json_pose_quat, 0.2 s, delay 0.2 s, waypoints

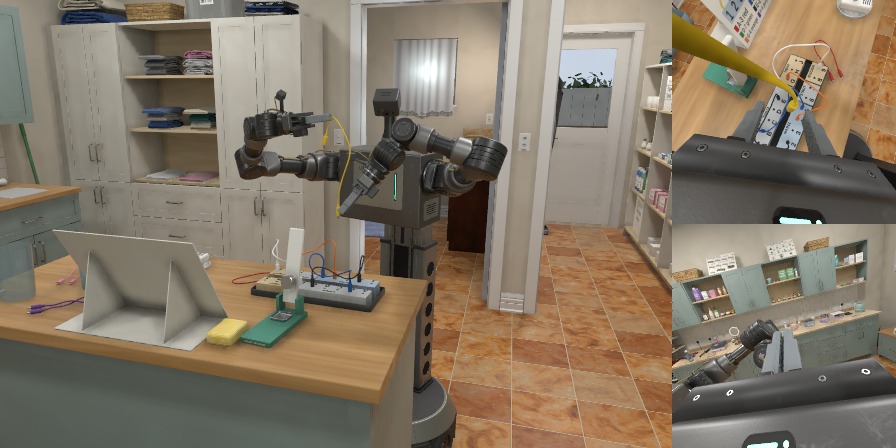R 544 82 540, -16 98 14, 99 16 0, 3. L 532 134 273, 43 -47 -77, -86 -48 -19, 54. Base. Camera 1796 1044 631, -78 -58 -25, -60 80 0
{"right": {"position": [0.544, 0.082, 0.540], "rotation": [0.576, -0.426, -0.499, -0.488], "gripper": 0.003}, "left": {"position": [0.532, 0.134, 0.273], "rotation": [0.089, 0.795, -0.503, 0.329], "gripper": 0.054}, "base": [0.000, 0.000, 0.000]}

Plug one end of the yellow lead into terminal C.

{"right": {"position": [0.544, 0.081, 0.540], "rotation": [0.576, -0.426, -0.500, -0.487]}, "left": {"position": [0.533, 0.132, 0.272], "rotation": [0.093, 0.794, -0.501, 0.331]}, "base": [0.000, 0.000, -0.001]}
